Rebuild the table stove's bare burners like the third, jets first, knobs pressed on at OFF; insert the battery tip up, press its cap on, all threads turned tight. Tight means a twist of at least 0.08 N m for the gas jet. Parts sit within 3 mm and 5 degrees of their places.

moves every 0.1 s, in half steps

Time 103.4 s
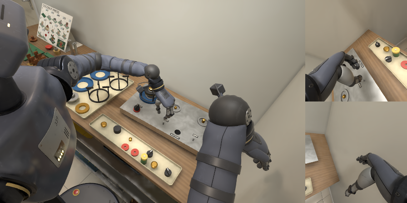C545 R562609313500600500600500506096t515488623i521606624m504606625r487607622l472604602e511601246 L520671399500600501425500566028t515475624i523432625m506432625r490460566l479461559e432631451

L396556471499532502500
L398558472499532502500
L401564474499532502500
L406572475499532502500
L420576476500528500500
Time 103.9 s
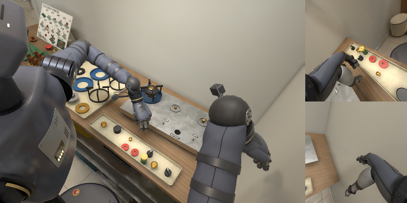C545 R562609313500600500600500506096t515488623i521606624m504606625r487607622l472604602e511601246 L492688392500600500449500586028t515475624i523432625m506432625r490460566l479461559e418618455

L439576484500520500500
L463566492499512502500
L484550495
L497530498500502500500
L500512500
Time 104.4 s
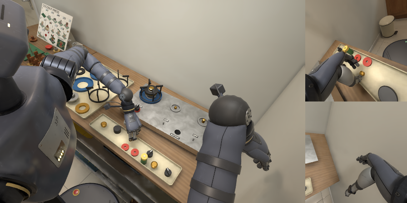C545 R562609313500600500600500506096t515488623i521606624m504606625r487607622l472604602e511601246 L483704389500600500458500591028t515475624i523432625m506432625r490460566l479461559e414626452

hold
hold
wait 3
L500498500
hold
hold
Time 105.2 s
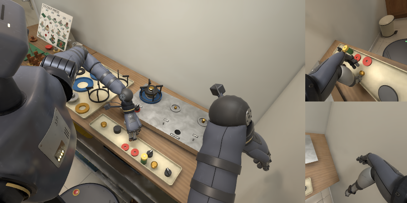C545 R562609313500600500600500506096t515488623i521606624m504606625r487607622l472604602e511601246 L483704390500600500458500591028t515475624i523432625m506432625r490460566l479461559e414626452

L500504500
L502520501
L502536501
L500538503
L499530502
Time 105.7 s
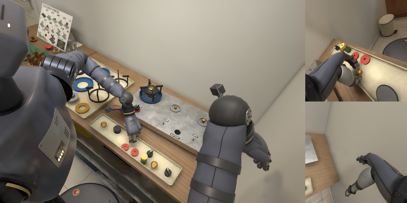C545 R562609313500600500600500506096t515488623i521606624m504606625r487607622l472604602e511601246 L483710390500600500458500591028t515475624i523432625m506432625r490460566l479461559e413631450

L498518499
hold
hold
hold
Lt500494500i500505500m500504500
hold
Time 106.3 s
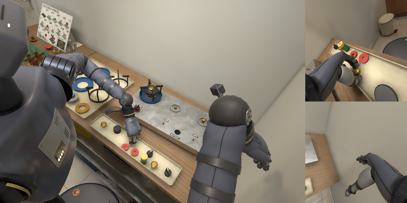C545 R562609313500600500600500506096t515488623i521606624m504606625r487607622l472604602e511601246 L483712390500600500458500591026t515474624i523433625m506433625r490460566l479461559e413633449

Lt500495500i500505500m500504500
Lt500496500i500505500m500504500
Lt500496500i500505500m500504500
Lt500496500i500505500m500504500
Lt500500499i500505500m500505500
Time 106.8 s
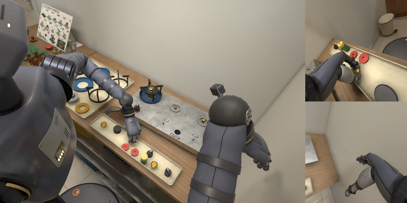C545 R562609313500600500600500506096t515488623i521606624m504606625r487607622l472604602e511601246 L483712390500600500458500591013t515467625i523441626m506439625r490460566l479461559e413633449

Lt500497499i500501499m500501499
Lt501491498i500503499m500502499r500499499l500500499
Lt501485496i499504498m500503498r500500497l501500497
Lt501485495i499506497m499506497
Li498508497m499507497r500500497l501499497
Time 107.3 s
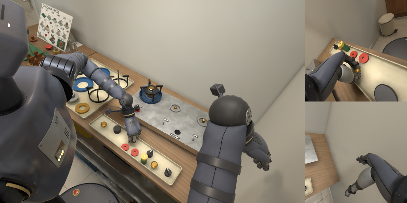C545 R562609313500600500600500506096t515488623i521606624m504606625r487607622l472604602e511601246 L483712390500600500458500591009t515464624i524441625m506440625r490460563l479461557e413633449

Lt501487496r500500497
Lr500500497l500500498
Lr500500497l500500498
L502486501500498500500e497496500
L503462502500496500500i499507498r500499497l500499498
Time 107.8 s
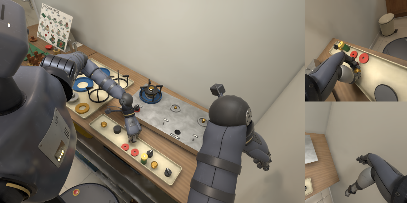C545 R562609313500600500600500506096t515488623i521606624m504606625r487607622l472604602e511600246 L483711390500600500458500591009t515465624i523442625m506440625r490460559l479460554e413632449

L511446509500482500500
L524440518500462500500
L533446526500448500500r500499499l500499499
L538456529500442500500e478492499
L543466533500440500500e468530483
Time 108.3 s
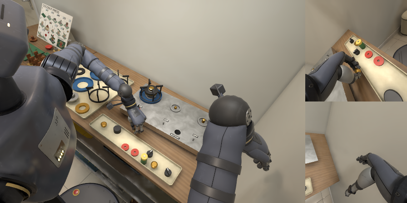C545 R562609313500600500600500506096t515488623i521606624m504606625r487607622l472604602e511600246 L489698395500600500432500573009t515465624i524442625m506440625r490459557l478459552e410623453

L545472537500438500500r499499499
L546476538500438500500
L548478537500440500500
L549482538502440501500
L549484538502440501500
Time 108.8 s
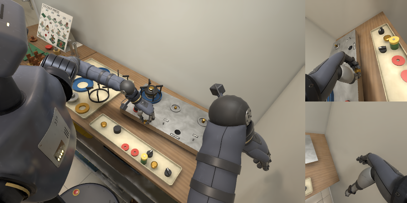C545 R562609313500600500600500506096t515488623i521606624m504606625r487607622l472604602e511600246 L503690406500600500402500518009t515465624i524442625m506440625r490458556l478459551e407639444

L549486538500440500500
L549488538500440500500
L549492538500442500500
L549492538500442500500
L549494538502440501500
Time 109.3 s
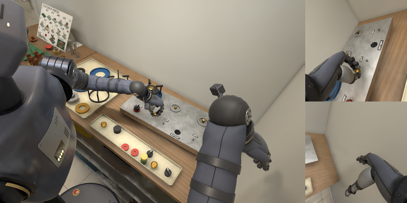C545 R562609313500600500600500506096t515488623i521606624m504606625r487607622l472604602e511600246 L517687417500600499407500462009t515465624i524442625m506440625r489458556l478459551e419655434

L549494538503440500500
L549496538501442498500
L549498538500442500500
L548498539502440501500
L546498538502440501500
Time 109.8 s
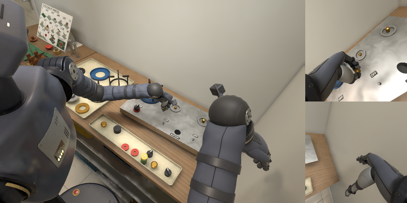C545 R562609313500600500600500506096t515488623i521606624m504606625r487607622l472604602e511600246 L531686428500600499443499418009t515465624i524442625m506440625r489458556l478459551e440663422

L545500537500442500500
L546502535501442498500
L544504534503440500500
L542506535502440501500
L538508532500446500500
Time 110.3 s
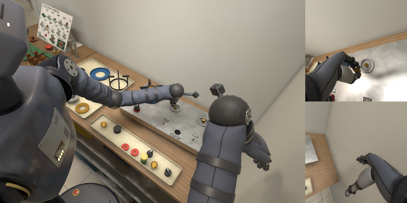C545 R562609313500600500600500506096t515488623i521606624m504606625r487607622l472604602e511600246 L543687438500600500497500400009t515465624i524442625m506440625r489458556l478459551e464660411

L532510527501452498500t500487496r500499499
L523514520503464500500
L514522511500480500500
L506520505500492500500
L502510501
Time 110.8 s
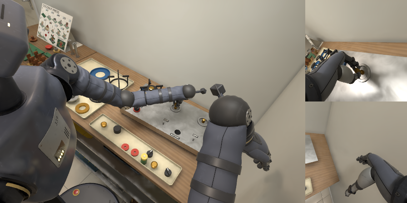C545 R562609313500600500600500506096t515488623i521606624m504606625r487607622l472604602e511600246 L549692442500600500525500403009t515465624i524442625m506440625r490457556l478459551e475654406

hold
hold
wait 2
L500502500
L503506500
L501510498
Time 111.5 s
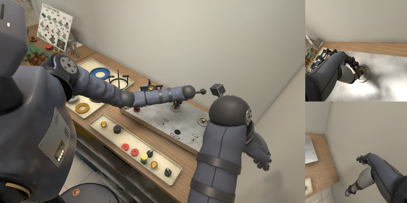C545 R562609313500600500600500506096t515488623i521606624m504606625r487607622l472604602e511600246 L549693442500600500525500403009t515465624i524442625m506440625r490457556l478459551e476654406

L501514498
L500514500
L500508500
L500504500
hold
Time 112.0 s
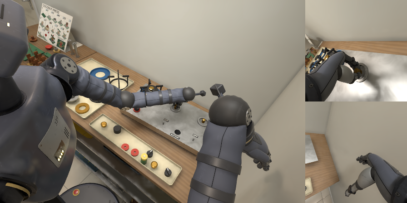C545 R562609313500600500600500506096t515488623i521606624m504606625r487607622l472604602e511600246 L549695442500600500525500403009t514465624i524442625m506440625r490457556l478459551e476654405

hold
hold
L498502499500530500500t501486495i498508497m500507497e467516523
L498502499500564500500
L498502499500586500500
